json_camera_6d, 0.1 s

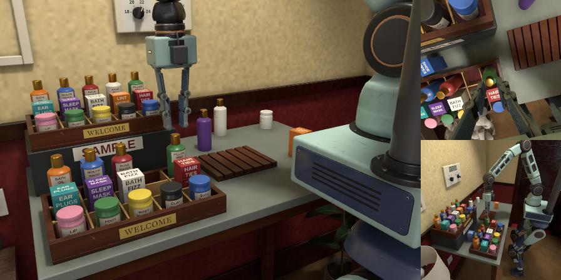R -80 -49 803, 2 94 34, 88 -18 44, 26. Base. Camera 1192, -2 -94 -33
{"arm": {"position": [-0.080, -0.049, 0.803], "rotation": [-0.476, -0.286, 0.832, 0.879, -0.180, 0.442], "gripper": 0.026}, "base": [0.000, 0.000, 0.000]}

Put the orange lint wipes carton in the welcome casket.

{"arm": {"position": [-0.059, -0.066, 0.822], "rotation": [-0.449, -0.291, 0.845, 0.893, -0.171, 0.416], "gripper": 0.026}, "base": [0.000, 0.000, 0.000]}
